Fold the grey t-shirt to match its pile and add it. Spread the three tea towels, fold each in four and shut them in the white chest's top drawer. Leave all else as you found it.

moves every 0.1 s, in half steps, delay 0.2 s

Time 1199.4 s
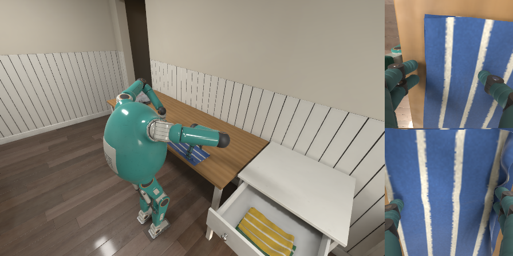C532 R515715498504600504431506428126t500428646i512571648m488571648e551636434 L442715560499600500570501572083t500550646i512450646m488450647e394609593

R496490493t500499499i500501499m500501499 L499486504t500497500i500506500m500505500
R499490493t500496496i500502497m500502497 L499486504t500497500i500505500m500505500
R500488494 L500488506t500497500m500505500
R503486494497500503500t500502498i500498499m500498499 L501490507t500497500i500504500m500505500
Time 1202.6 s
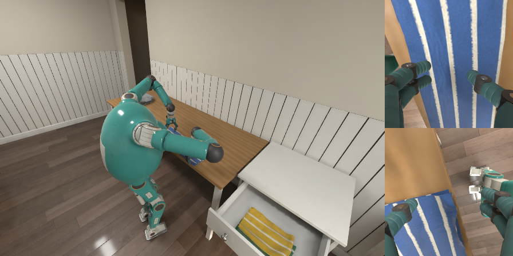C532 R515704467500600500415500447090t500446646i512553647m488553647e535628396 L461704554499600500585501553050t500534645i512467646m488467646e415602594

hold
R502498501500502500500t500501500i500499500m500499500 L502498501
R505490508501508498500 L510484499501504498500
R510484515501516498500t500503500i500497500m500497500 L521472496501506498500
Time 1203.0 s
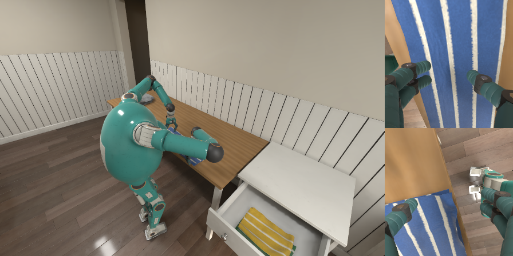C532 R515704467500600500415500447090t500446646i512553647m488553647e535628396 L461704554499600500585501553050t500534645i512467646m488467646e415602594

R512482519500524500500t500504500 L530466493500510500500
R514482523500530500500t500502500i500497500m500497500 L540464489500512500500
R515482525500534500500t500503500i500496500m500496500 L547460484500514500500
R513482524502536501500i500495500m500495500 L549462481500514500500t500499500m500501500
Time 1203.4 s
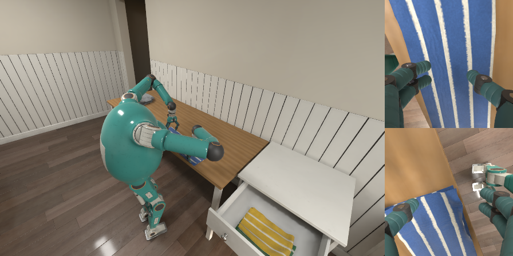C532 R518701470501600500408501460084t500449646i512550647m488550647e535627399 L466698553500600500588500548050t500534645i512467646m488467646e418599592

R512482523503538499500t500503500i500495500m500495500 L551466477500514500500m500500501
R509484520501538498500t500503500i500495500m500495500 L552470476501514498500m500500501
R508488517500538500500t500503500i500495500m500495500 L553474474501514498500m500499500e545488476
R505492515500538500500t500506500i500495500m500495500 L554478472500516500500e546490474
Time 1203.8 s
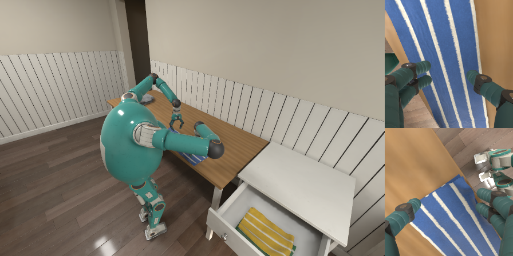C532 R520697475501600501401501486077t500452645i512545647m488545646e536627402 L477690548500600500592500538049t500534645i512467646m488467647e426596588

R502494513500538500500t500503500i500495500m500495500 L556484469500516500500m500500499e549498474
R501494510500538500500t500503500i500495500m500495500 L556490466498514499500e550502472
R500498504500538500500t500505500 L558498463500518500500e552508468
R497500501501538498500i500497500m500497500 L560500459501522498500e555512463
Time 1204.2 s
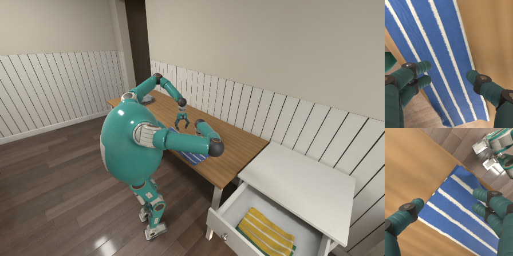C532 R521695478501600500401501515066t500456645i512540647m488540646e537627405 L489686542500600501596500527049t500533645i512467646m488467646e437595582

R494502499503538499500t500505500 L564504452501522498500
R489506495502538501500t500502500i500497500m500497500 L566512449500524500500
R488506493500538500500t500506499i500494499m500494499 L573514446500524500500
R489506491500536500500t500501500i500499500m500499500 L574516444499524497500
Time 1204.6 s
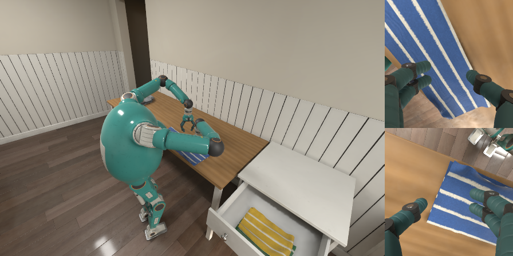C532 R520695478501600501410500543058t500462646i512537647m488537647e536628405 L503687533500600501599500512049t500533645i512467646m488467646e450599573

R487508490500538500500t500505500i500497500m500497500 L573518441499524497500
R486510492500538500500t500502500i500499500m500499500 L570520442500524500500
R486510492500538500500t500504500i500497500m500497500 L565524443500524500500
R487512494500538500500t500500501i500500501m500500501 L560526447501526498500
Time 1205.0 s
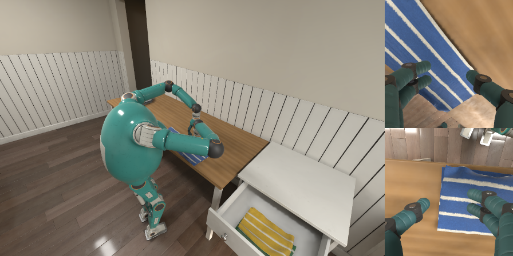C532 R517697476501600500425501567051t500465645i512533646m488533646e536630404 L519690520500600500600500493049t500533645i512467646m488467646e463607559

R488514497502538501500t500499500i500501500 L555530452501522498500
R487518499502536501500t500499500i500501500m500501500 L549532455501518498500
R487520499500534500500 L540534461499516497500
R487522502501530498500 L533534469499514497500
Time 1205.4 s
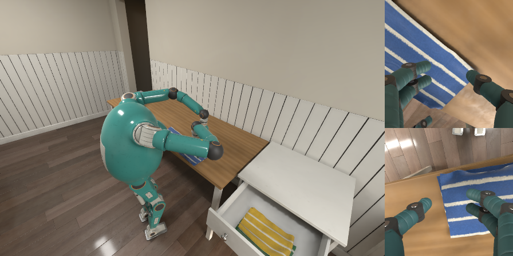C532 R515699475500600500444500583049t500467646i512532647m488533647e536632403 L530696510500600501597500478049t500533645i512467646m488467646e470614548

R492518502501524498500e500508507 L525528478501512498500
R495514501500516500500 L517520484500508500500
R497508501500508500500 L510512492
L504504498
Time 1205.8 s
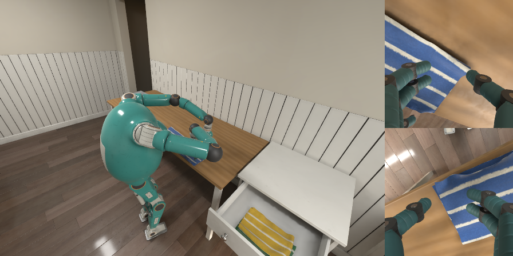C532 R513703475501600501464500593050t500466645i512533647m488533647e535635404 L537702503500600501594500467049t500533645i512467646m488467646e474622536

hold
hold
hold
hold
hold
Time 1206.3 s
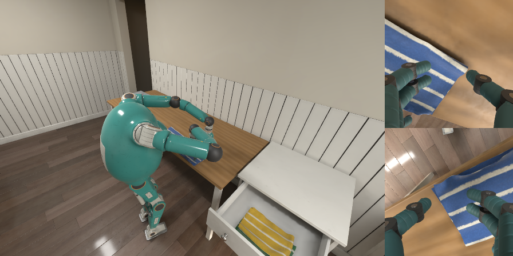C532 R512704476501600500468500595050t500466645i512533647m488533647e535635404 L539704502500600500594500466049t500533645i512467646m488467646e474624534

L502502501
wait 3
E498500
E481501
E453504
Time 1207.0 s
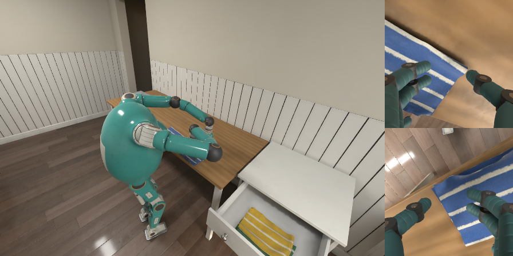C532 R512704476501600500468500595050t500466645i512533647m488533647e535635404 L539704502500600500594500466049t500533645i512467646m488467646e474624534

E424506
E411507
E421506
E449504
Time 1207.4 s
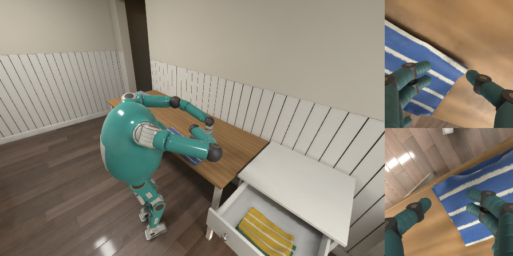C532 R512704476501600500468500595050t500466645i512533647m488533647e536635404 L539704502500600500594500466049t500533645i512467646m488467646e474624534

hold
hold
hold
hold
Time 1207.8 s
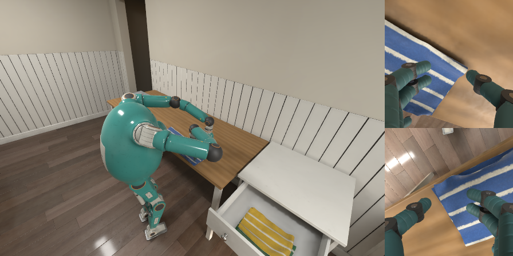C532 R512704476501600500468500595050t500466645i512533647m488533647e536635404 L539704502500600500594500466049t500533645i512467646m488467646e474624534

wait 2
R500506500 L498506496
R500512500502498502500 L499512494
R500520500502494502500 L499520490502502502500
R500524500502492502500 L501524488502502504500
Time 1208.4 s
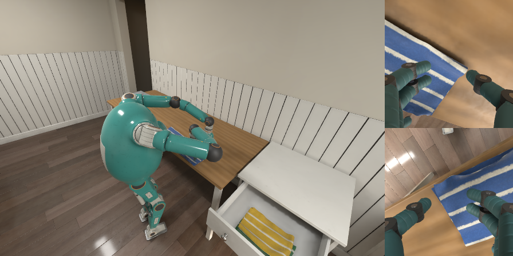C532 R512705476501600501468500595050t500466645i512533647m488533647e535635404 L539704502500600500594500466049t500533645i512467646m488467646e474624534

R500526500504492502500 L499528488502500504500
R500528500504494502500 L499530492
R500528500502494502500 L498528496502500502500
R500526500502494502500 L498528498
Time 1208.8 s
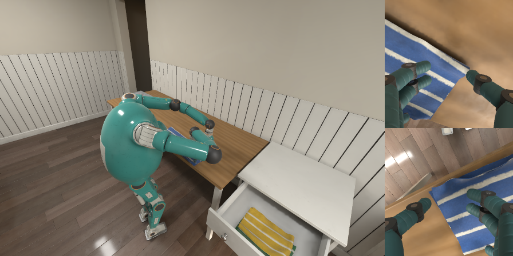C532 R512710476499600503462497593050t500466645i512533647m488533647e535639403 L538710499498600501594503465049t500533645i512467646m488467646e475629528

R500522500 L500522500500500502500
R500514500 L502514500
R500508500 Lt500501501
L498510500t500502501
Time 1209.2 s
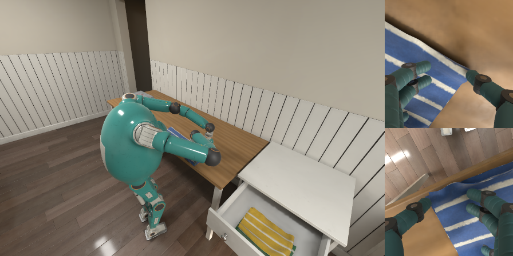C532 R512715476498600504460496591050t500466645i512533647m488533647e534641402 L539715499497600502594504465048t500533645i512467646m488467646e475633525

R502500500
hold
hold
hold
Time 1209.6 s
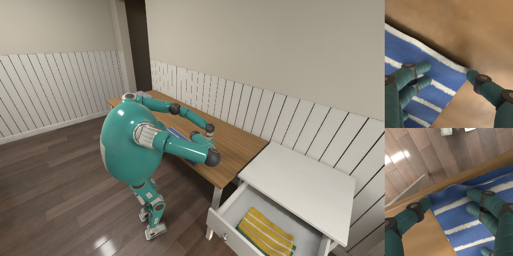C532 R512716476497600504460496591050t500466645i512533647m488533647e534642403 L538716499496600501594504465050t500534646i512467646m488467646e475634525

L498498500
L498498500
hold
hold
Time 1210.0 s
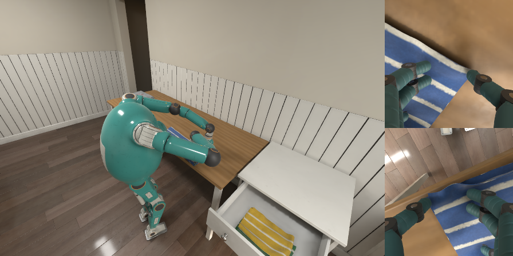C532 R512716476498600504460496591050t500466645i512533647m488533647e534642402 L538716499496600502594504465050t500534646i512467646m488467646e475634525

L500500500
R500502500 L500504500
R500504500 L500506500
R500506500 L500508500
R500506500 L500508500
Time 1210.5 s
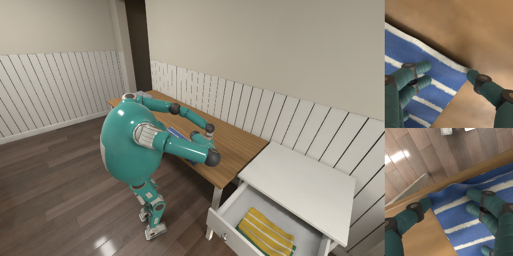C532 R512716476498600504460496591050t500466645i512533647m488533647e534642403 L538716499496600502594504465050t500534646i512467646m488467646e475633525

R500508500 L498508500
L498508500
hold
R500506500 L500508500
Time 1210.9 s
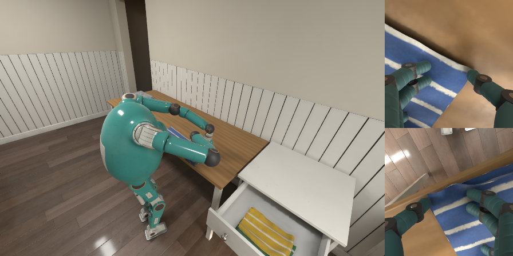C532 R512717476498600503460496591050t500466645i512533647m488533647e534642403 L538717499497600502594503465050t500534645i512467646m488467646e474634525

hold
L498508500
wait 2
R500506500502500500500t500502500i500498500m500498500 L498506500502500504500t500498500i500501500m500501500
R500504500504500500500t500508499i500494499m500494499 L498506500501500508500t500493499i500505500m500505500
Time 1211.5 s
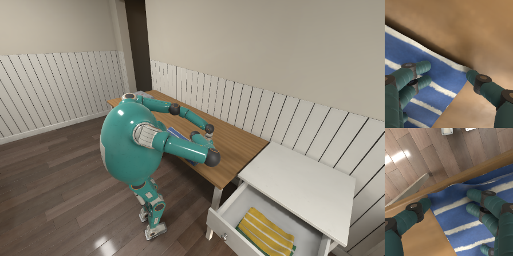C532 R512717476498600503460496591050t500466645i512533647m488533646e534642403 L538717499498600501594503465049t500533645i512467646m488467646e475634525

R500504500506500501500t500513497i500490498m500490498 L498506500501500508500t500488498i500509499m500509499
Rt500514497i500490498m500490498 Lt500486497i500510498m500510498
Rt500511498i500491499m500491499 L496504502502500504500t500488498i500509498m500509498
R500502500502500502500t500508499i500492499m500493499 Lt500491499i500508499m500508499
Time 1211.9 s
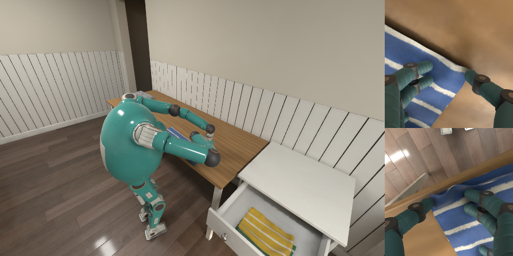C532 R512717476498600505460495591039t500472644i512528646m488528646e534642402 L539717499495600501594505466040t500528644i512471646m488471646e475636522

Rt500506499i500492499m500493499 L498502500502500502500t500494499i500507499m500507499
R500504498502500500500t500505499i500493499m500494499 L498504500502500502500t500495500i500506500m500506500
R500504500t500505499i500494499m500494499 Lt500495499i500506499m500506499
R500504500502500500500t500504500i500495500 L500506500502500502500t500496500i500505500m500505500
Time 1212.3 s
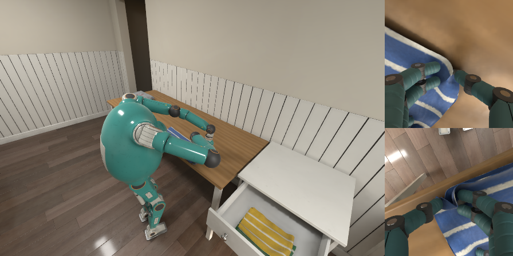C532 R512717476497600506460493591016t500484642i512518644m488517644e533643401 L538718499493600502594507466016t500515642i512482644m488482644e474637519

R500506500502500502500t500504500i500495500m500496500 L500508500t500496499i500505499m500505499
R500506498502500502500t500504500i500495500m500497500 L500508500500500504500t500496500i500505500m500504500
Rt500504499i500494499m500496500 L500508502500500504500i500505499m500505499
R500506496502500500500t500504499i500494499m500496500 L500508500502500502500t500496499
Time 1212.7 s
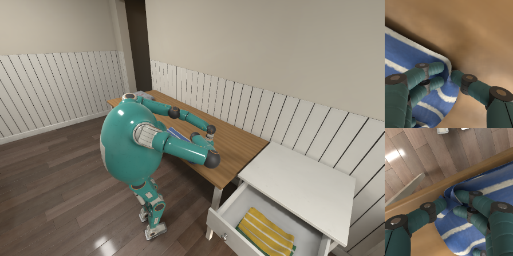C532 R512718476497600508460491591007t500489641i512514644m488512644e533643400 L538718499492600503594509466007t500511641i512486644m488487644e474639514

R500508496502500502500i500493499 L498508500502500502500t500496499i500506499m500505499
R500506496502500502500t500503500m500496499 Lt500496499
R500506496502500502500t500503500 L500506502m500504499
Rt500503500i500494499 Lt500496499i500506499m500504499
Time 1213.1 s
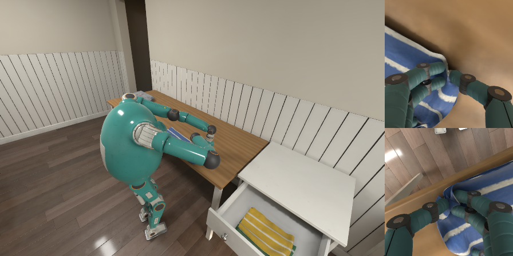C532 R512718476495599511460489591002t500492641i512512644m488509644e533643399 L538718499490599504593511466004t500509641i512487644m488489644e473640511

Rt500504499i500493499m500496499 Lm500504499
Lt500496499
Rt500503499 Lm500505499
R500504498t500504499i500493498 L502502502500502500500i500506499
R498496498496498498500t500505498i500492498m500496499 L502494502t500496499
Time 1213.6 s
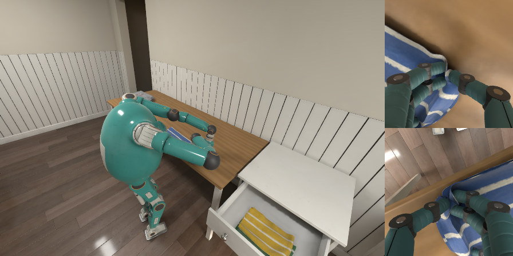C532 R512717476495599512460487591000t500493642i512511645m488508644e533643398 L538718499489599504593511466002t500508642i512488644m488490644e474640511

R496484500494498497500 L502482504498504498500t500495498
R493472505494498497500m500495499 L499468508497504494500t500494498i500506498m500506498
R493464509494498497500t500506498i500493497m500494498 L493460511497504494500
R491462509492496497500 L491460511497506494500
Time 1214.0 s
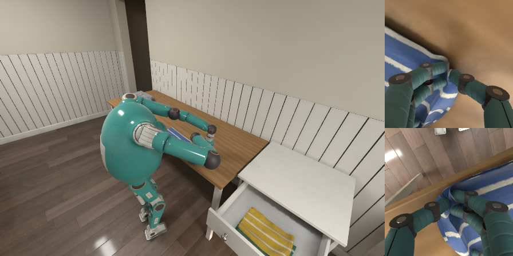C532 R512715476496599509459490591000t500493642i512509645m488508645e534641400 L538715499490599504593510464001t500508642i512490645m488490645e475634521

R491464509492496497500 L491462509497506494500i500506498
R491466509492496497500i500493498 L489464509496506496500t500494498
R491466511494498497500m500494498 L489464511496506496500
R489464513494498497500t500506497 L489464513496506496500
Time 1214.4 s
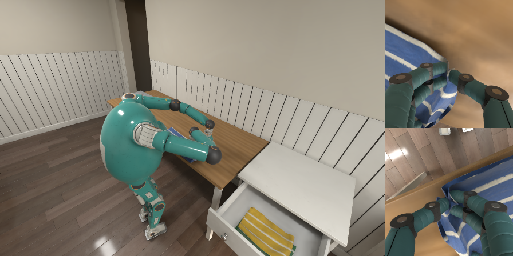C532 R510708478498600505457495590000t500493643i512509645m488508645e535638404 L536708501495600502592505461000t500508642i512490645m488490645e475627531

R489470511494498497500t500507497i500493497 L491470513498506496500t500493497i500507498m500507498
R493478507496498500500m500494498 L491480509498504496500
R496488504498498500500 L496490504
L500494502t500492497
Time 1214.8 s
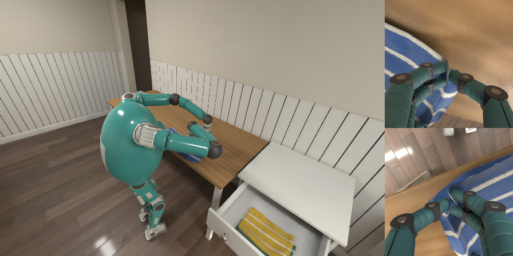C532 R508700480500600501455500589000t500493643i512508646m488507645e536635410 L534700504499600501590501456000t500508643i512490645m488490645e473620540

Ri500492497 L500500500i500507497m500507497
R500502500m500493497
Li500508497m500508497
hold
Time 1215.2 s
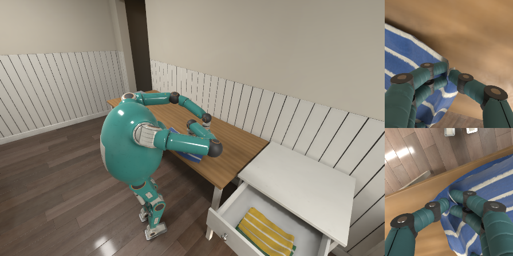C532 R508699481501600500455500589000t500493643i512508646m488507645e536634412 L533699504500600500590500456000t500508644i512490646m488491645e472618542

hold
L502504502
Lt500491496
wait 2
R495490506500498502500 L495488506500504500500
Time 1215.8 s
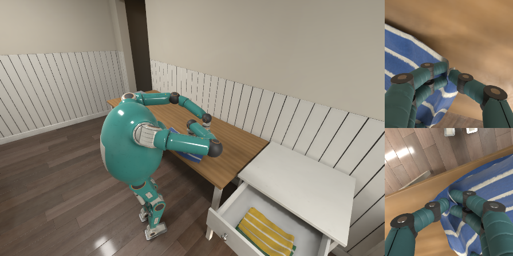C532 R508699481501600500455500589000t500493643i512508646m488507645e536634412 L533699504500600500590500456000t500508644i512491646m488491646e472619542

R491478513500494502500 L489476511500506500500
R483464522500492500500 L480462520500508500500
R479456528500490500500 L471456525500510500500
R474454533500488500500 L468454531500512500500
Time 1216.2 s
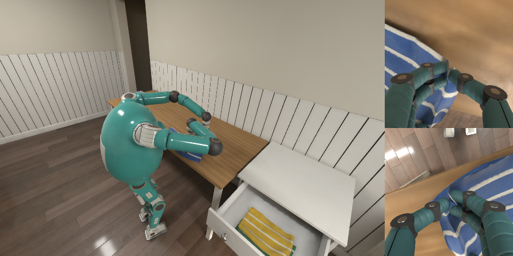C532 R506694483500600500451500587000t500493643i512508646m488507645e537632415 L531694507500600500588500452000t500507644i512490646m488491646e471615546

R472460535500488502500 L467458531500512500500
R468462537500490502500 L464462534500514500500
R466466539500490500500 L464464536500514500500
R463470540500490500500 L463468540500514502500
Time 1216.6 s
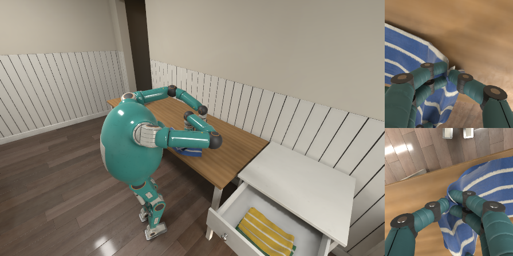C532 R500685491499600500444500583000t500493643i512508646m488507645e537628425 L524685514501600500583500444000t500507644i512490646m488491646e465607556

R463472540500490500500 L463474540500514502500
R470480533500492500500 L470482533500512500500
R477488524500494500500 L480488522
L491496509500502502500
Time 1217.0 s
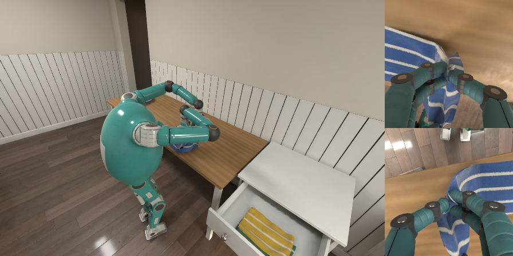C532 R493680498500600500439500579000t500493643i512508646m488507645e535626434 L517679521500600500578500437000t500507644i512490646m488491646e459603564

R498498502 L498498502
hold
hold
hold
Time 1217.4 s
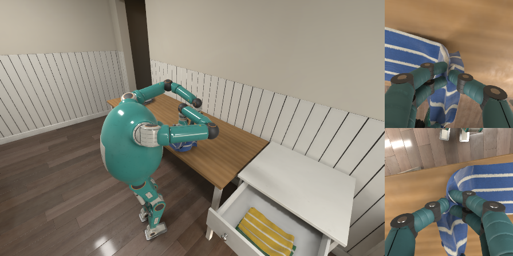C532 R491679500500600500437500578000t500493643i512508646m488507645e534625439 L515678523500600500576500435000t500507644i512490646m488491646e457602567

hold
R502500502
L502500500
hold
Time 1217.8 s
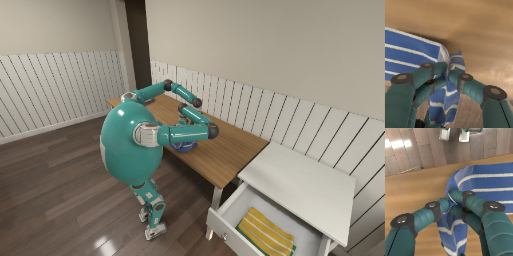C532 R491679500500600500437500578000t500493643i512508646m488507645e534625439 L515678523500600500576500436000t500507644i512490646m488491646e457602567

hold
hold
hold
B500501500
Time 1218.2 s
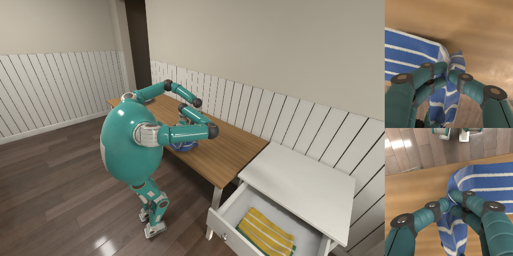C532 R491679500500600500437500578000t500493643i512508646m488507645e534625439 L515678523500600500576500436000t500507644i512490646m488491646e457602567

B499504500
B498509500
B497515500
B496520500
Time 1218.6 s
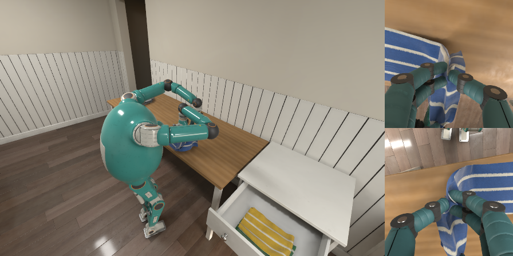C532 R490679501500600500437500578000t500493643i512508646m488507645e533625440 L514678524500600500576500436000t500507644i512490646m488491646e456602568

L498500504 B496524500
B495528499
B494532499
B493534499
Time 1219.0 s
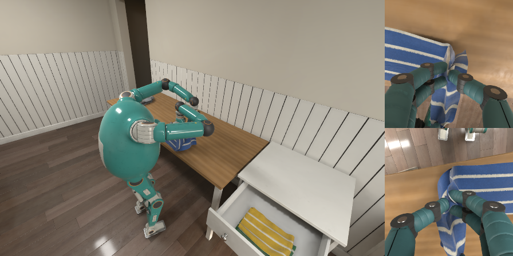C532 R484679508500600500437500578000t500493643i512508646m488507645e528625445 L508678531500600500576500436000t500507644i512490646m488491646e451602573

R498500502 B493535500
B493536500
B494536499
B494536499
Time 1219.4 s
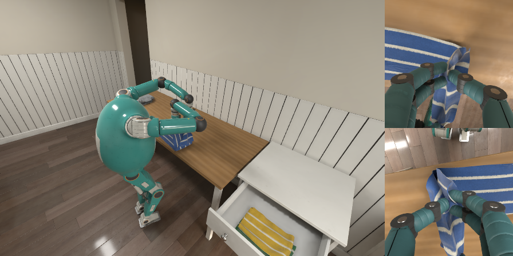C532 R472679521500600500438500578000t500493643i512508646m488507645e515625459 L497678544500600500576500435000t500507644i512490646m488491646e438602587

B494534500
B494531500
B494528499
B495524499
